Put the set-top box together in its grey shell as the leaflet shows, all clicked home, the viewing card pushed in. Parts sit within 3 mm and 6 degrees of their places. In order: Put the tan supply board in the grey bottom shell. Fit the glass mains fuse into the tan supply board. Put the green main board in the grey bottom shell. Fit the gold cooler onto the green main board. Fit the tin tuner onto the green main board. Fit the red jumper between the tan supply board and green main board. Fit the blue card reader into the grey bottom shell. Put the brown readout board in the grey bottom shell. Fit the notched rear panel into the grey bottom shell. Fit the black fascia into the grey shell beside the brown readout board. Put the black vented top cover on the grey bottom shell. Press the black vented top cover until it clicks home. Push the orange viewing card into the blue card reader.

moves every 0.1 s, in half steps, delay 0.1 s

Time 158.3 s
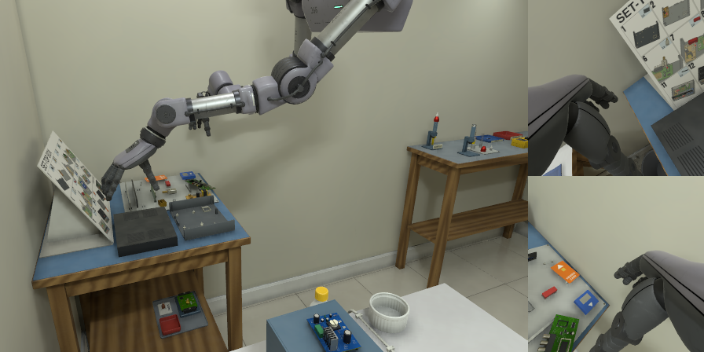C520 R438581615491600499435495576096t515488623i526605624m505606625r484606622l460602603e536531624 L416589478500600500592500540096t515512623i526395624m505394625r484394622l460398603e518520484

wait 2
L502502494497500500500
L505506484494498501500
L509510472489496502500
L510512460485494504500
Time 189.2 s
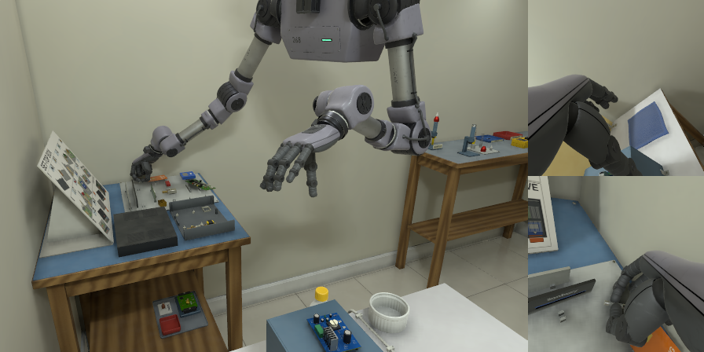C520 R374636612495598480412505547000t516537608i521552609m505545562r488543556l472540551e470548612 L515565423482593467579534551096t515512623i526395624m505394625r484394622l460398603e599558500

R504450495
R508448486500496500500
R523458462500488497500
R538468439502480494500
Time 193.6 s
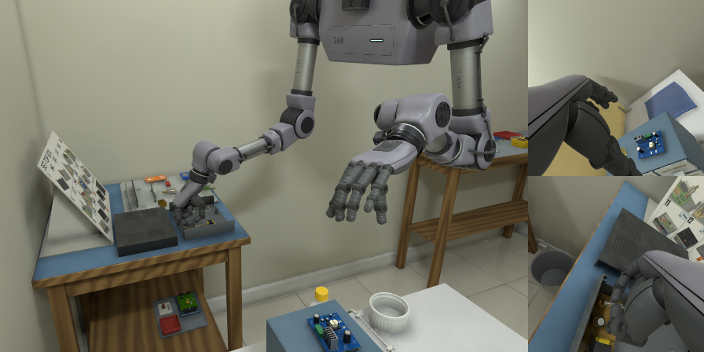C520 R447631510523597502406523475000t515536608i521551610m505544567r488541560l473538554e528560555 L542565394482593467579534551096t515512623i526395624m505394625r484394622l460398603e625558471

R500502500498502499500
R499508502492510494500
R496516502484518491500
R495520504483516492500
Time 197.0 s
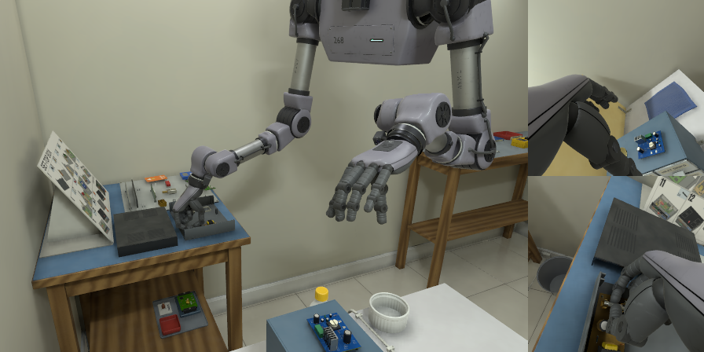C520 R447636511529595489405527483000t515536608i521551609m505544566r488542559l473539553e525560557 L542565394482593467579534551096t515512623i526395624m505394625r484394622l460398603e625558471

Ri500498499
Rt501505498m500501499r500500499l500500499
Rr500501499
hold
R503510502m500500501r500500501l500500501
R506516505m500499502r500499502l500500502
R510522507i500498499m500499503r500499503
R512526507
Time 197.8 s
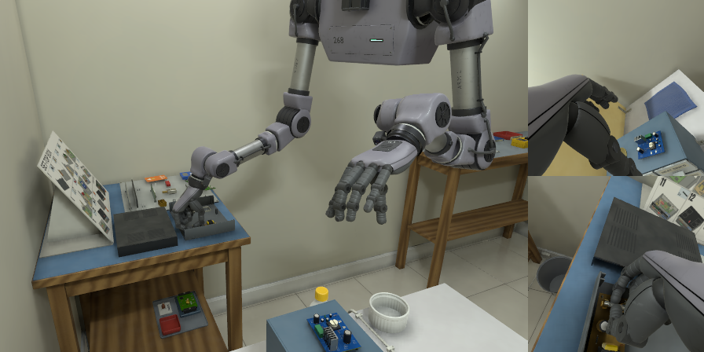C520 R446636511529595488405526483000t515536608i521550609m505544567r488541560l473539554e525560557 L541565394482593467579534551096t515512623i526395624m505394625r484394622l460398603e625558471

R514524505
hold
hold
R506510502t500502500i500499500
R502502501t500499500i500500501
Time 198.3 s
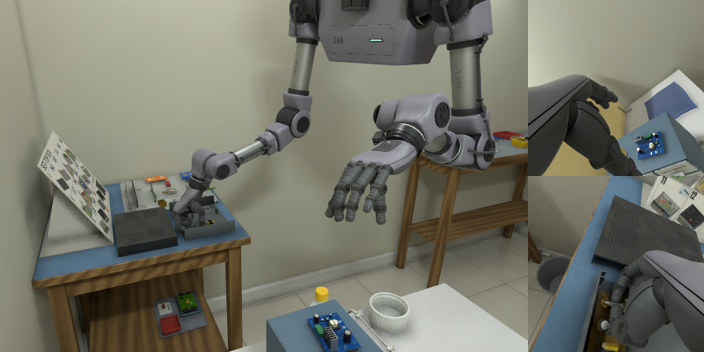C520 R446637511528595488405526483000t515535607i521550608m505543569r489541562l473539555e525560558 L541565394482593467579534551096t515512623i526395624m505394625r484394622l460398603e625558471

R500500500i500501500
Rt500499500
Rt500499500i500502500
Rt500498500i500502500
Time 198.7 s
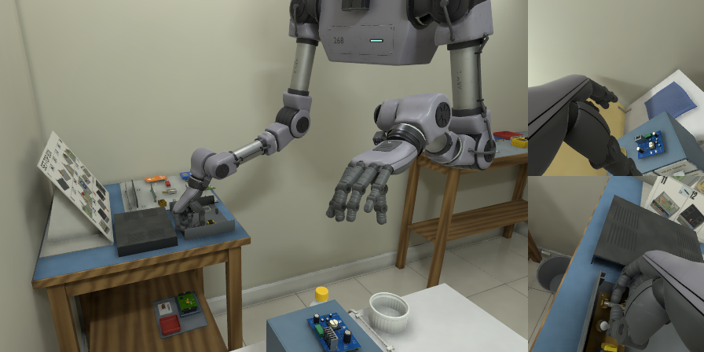C520 R446637511529595489405527483000t515534607i521551608m505543569r489541562l473539555e524560557 L542565394482593467579534551096t515512623i526395624m505394625r484394622l460398603e625558471

R502496501t500495500i500504500
R500490500
R500478500i500503500
R498464499t501500501i501505501m500500503r500499502l500499502
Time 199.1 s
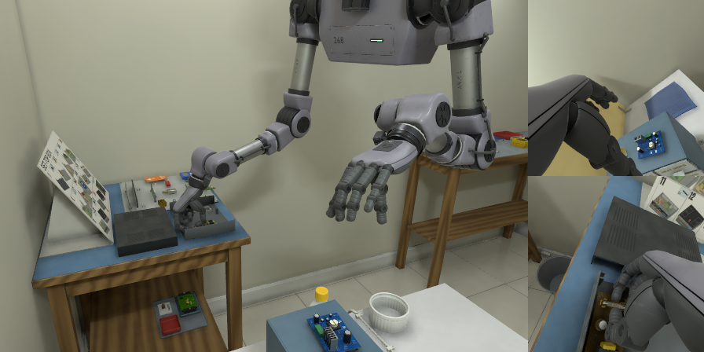C520 R447636511529595489405527483005t515530607i522555608m505543569r489541562l473539555e525560558 L542565394482593467579534551096t515512623i526395624m505394625r484394622l460398603e625558471

R500456500t501502501i501505501m500500504r500499503l500499503
R500454500i500504501m500500504r500499504l500499504
R500450500t500502501i500502501
R500450500
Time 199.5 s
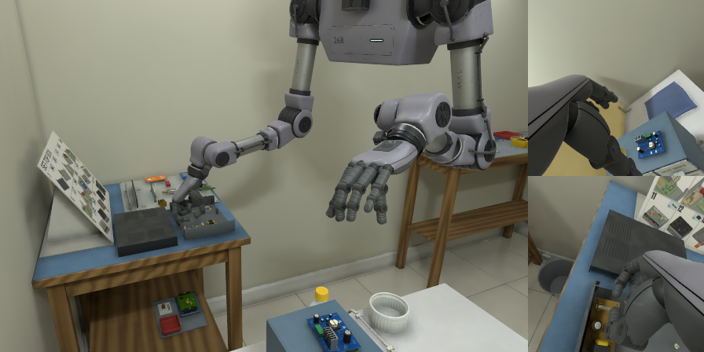C520 R446626511529595489405527484006t516531608i522560609m505543573r489540565l473538558e526561559 L542565394482593467579534551096t515512623i526395624m505394625r484394622l460398603e625558471

R500466500m500500501
R500488500
hold
hold
Ri500501500
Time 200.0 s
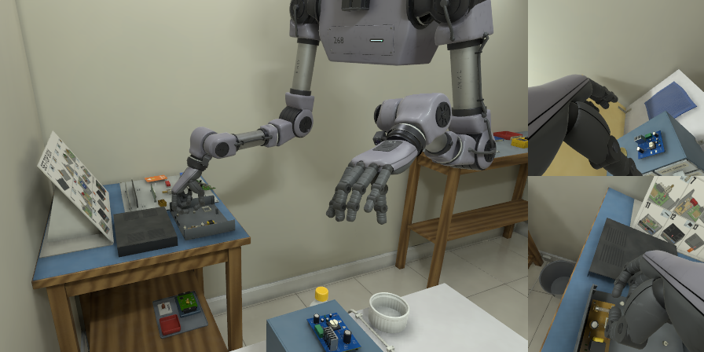C520 R447621511529595489405527483005t515532608i522560610m505543574r489540566l473538559e527561560 L542565394482593467579534551096t515512623i526395624m505394625r484394622l460398603e625558471

Rt500497504i500505506
Rt499486513i501518515
Rt500470516i503534516
Rt500463511i503535509
Rt501470503i503526500
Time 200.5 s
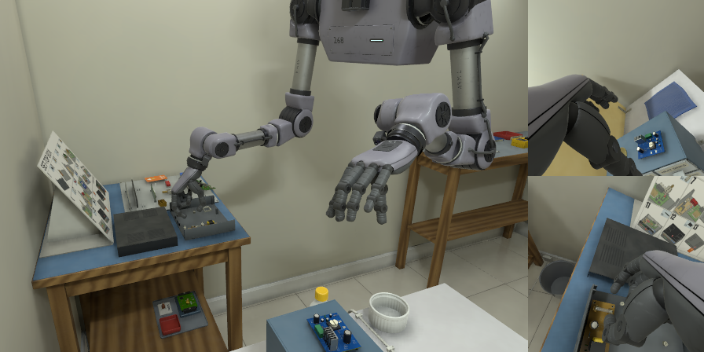C520 R446621511529595489405527483027t515519621i523579625m505543574r489540566l473538559e527561560 L542565394482593467579534551096t515512623i526395624m505394625r484394622l460398603e625558471

Rt500483498
Rt500493498
hold
hold
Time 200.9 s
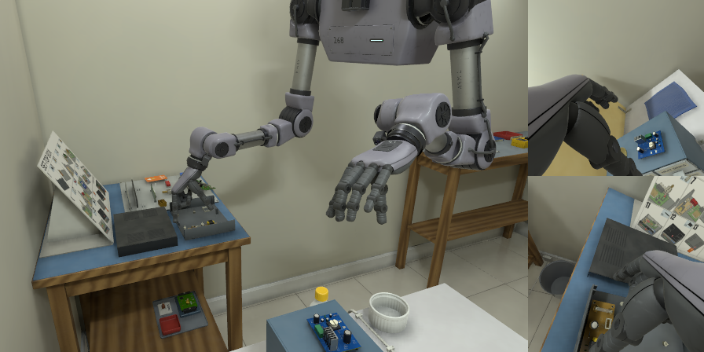C520 R446621511529595489405527483069t515489623i526602626m505543574r489540566l473538559e527561560 L542565394482593467579534551096t515512623i526395624m505394625r484394622l460398603e625558471

R499492522499506512500t500508501i500498500
R499484544499512524500t500512501i499495500
R503486562500516533500t500514501i499492500
R502490564499518534500t500512501i500494499
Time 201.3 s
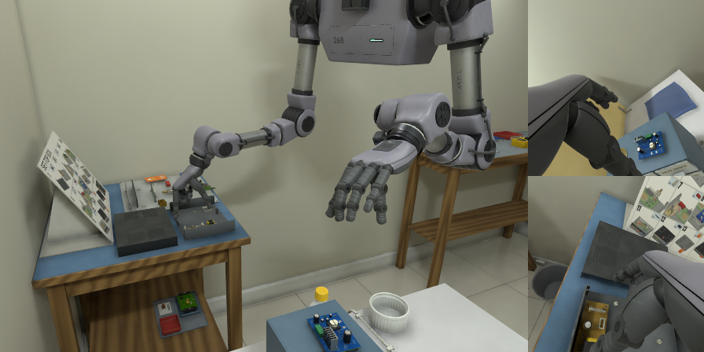C520 R446619515521597487403519487061t515495624i525597627m505543574r489540566l473538559e531561564 L542565393482593467579534551096t515512623i526395624m505394625r484394622l460398603e625558471

R501492566499520534500t500511500
R500492570501520536500t500511500i500496499
R500494577502522534500t500504500i499494500
R498494583503522532500t500504500i499491500
